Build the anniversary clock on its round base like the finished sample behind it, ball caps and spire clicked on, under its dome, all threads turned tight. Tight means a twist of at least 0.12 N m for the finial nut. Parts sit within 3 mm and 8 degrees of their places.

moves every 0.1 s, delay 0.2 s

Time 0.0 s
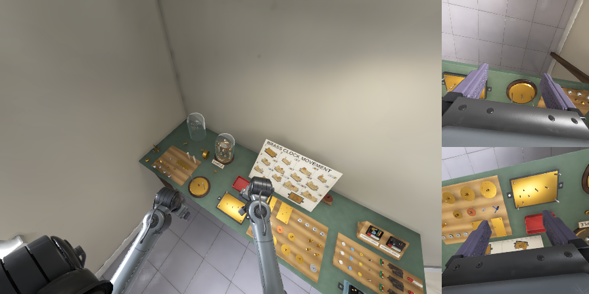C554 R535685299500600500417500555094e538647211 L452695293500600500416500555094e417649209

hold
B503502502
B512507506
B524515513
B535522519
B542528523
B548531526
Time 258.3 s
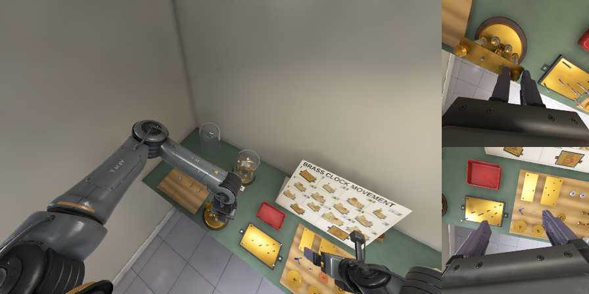C554 R590655247506597525597500477094e625570169 L508686285500600500599500485022e451588319

L501500500500443500500
L500500500500444500500e502498500
L500500500500444500500
L501500500500443500500e499502500
L499501499499443500500e500497501
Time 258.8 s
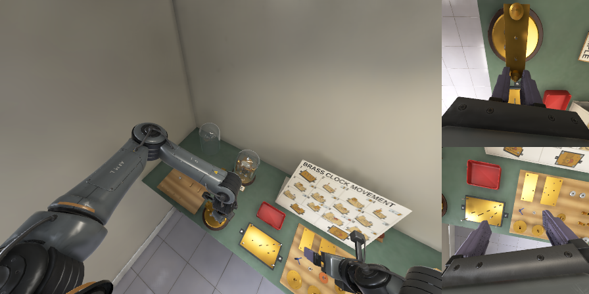C554 R590655246506597525597500477094e625570169 L508686285500600500561500579022e450589319

L500500500500443500500
L500499501500443500500e498507498
L500500500500443500500
L500500500500447500500e497508498
L500500500500467500500
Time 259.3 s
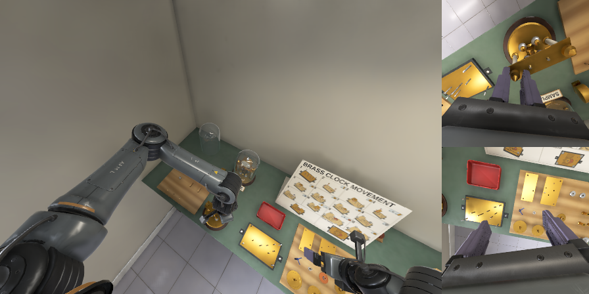C554 R590655247506597525597500477094e625570169 L508686285500600500459500591022e449590319

L500500500500488500500
hold
hold
L500500500500501500478
hold
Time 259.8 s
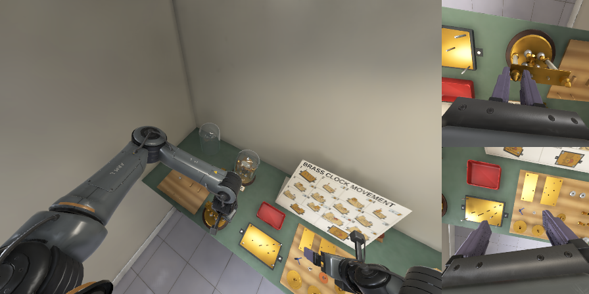C554 R590655247506597525597500477094e625570169 L508686285500600500420500559022e448593318

hold
hold
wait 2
L500500500500504500500
L500500500500524500500
L500501500500546500500
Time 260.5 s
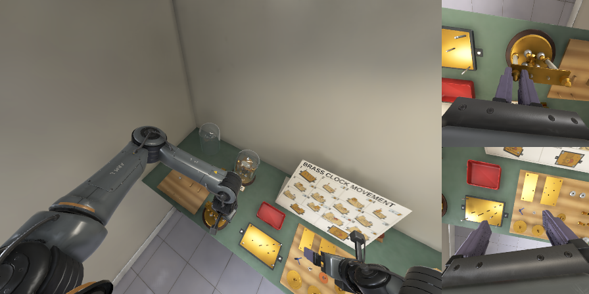C554 R590655247506597525597500477094e625570169 L508686285500600500420500560016e448593318

L500501500500557500500e505489502
L500501500500559500500
L500502500500558500500
L500502500500558500500e507488502
L500502500500558500500
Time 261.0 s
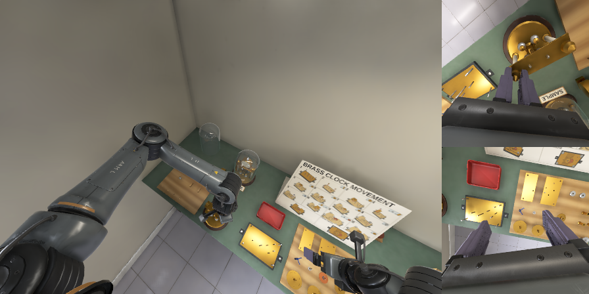C554 R590656247506597525597500477094e625570169 L508687285500600500487500599016e450589319

L500502500500559500500
L500502501500559500500e507487501
L500502501500558500500
L500502501501558500500
L500502501501559500500e510489499
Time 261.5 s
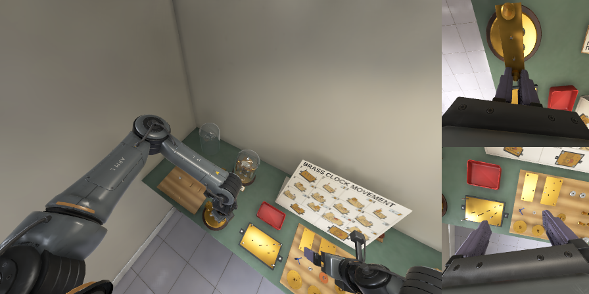C554 R590655247506597525597500477094e625570169 L508686285500600500577500564016e454582320

L500502501501559500500
L500502501500558500500e510486499
L501502501500558500500
L501502501500555499500
L501502501500534499500
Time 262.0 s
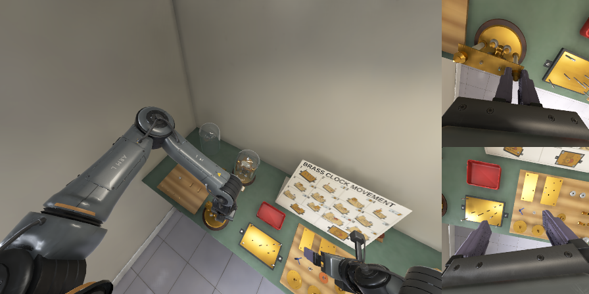C554 R590655247506597525597500477094e625570169 L508686285500600500587500451016e458575320

L501502501501512500500
hold
hold
L501501501500520499500e498502500
L501501501500540499500
